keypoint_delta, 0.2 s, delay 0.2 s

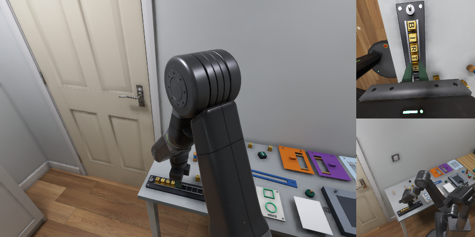R 3 660 469, 0 100 0, 25 0 97, 14. Base. Camera 1506, 0 57 82, 100 0 0

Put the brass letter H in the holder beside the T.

R500509500495500485503500512
